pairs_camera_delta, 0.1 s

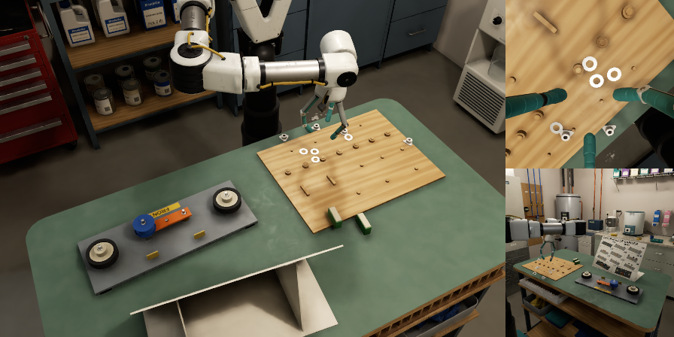R 208 -118 1413, 0 58 81, -61 -64 46, 63, tips 0 -38 199, 33 19 199, -33 19 199. Base. Camera 1066, -2 -68 -73

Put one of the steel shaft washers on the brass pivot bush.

position x=+62 y=-23 z=+32 rotation rx=+0.8 ry=+1.8 rz=+1.7 grip=+1 thumb thumb_x=+0 thumb_y=+0 thumb_z=+0 index index_x=+0 index_y=+1 index_z=+0 middle middle_x=+0 middle_y=+0 middle_z=+0 | base forward=+0 left=+0 turn_left=+0.0
